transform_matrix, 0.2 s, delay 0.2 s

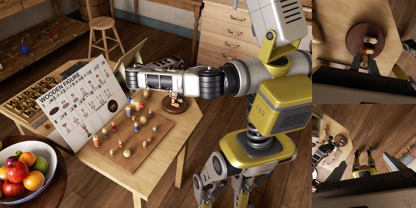R 391 -95 546, 0 0 -100, 0 -100 0, 110. L 412 207 85, 1 -1 -100, -73 -68 0, 21. Base. Camera -551 577 983, 70 -20 -68, -27 -96 0
right matrix: 1.000 -0.001 0.001 0.391 -0.001 -1.000 0.001 -0.095 0.001 -0.001 -1.000 0.546; gripper: 0.110
left matrix: 0.680 -0.733 0.008 0.412 -0.733 -0.680 -0.007 0.207 0.011 -0.001 -1.000 0.085; gripper: 0.021
base: 0.000 0.000 0.000

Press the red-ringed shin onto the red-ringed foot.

right matrix: 1.000 -0.001 0.000 0.392 -0.001 -1.000 0.000 -0.094 0.000 0.000 -1.000 0.546
left matrix: 0.680 -0.734 0.002 0.411 -0.734 -0.680 -0.004 0.208 0.004 0.002 -1.000 0.089; gripper: 0.000
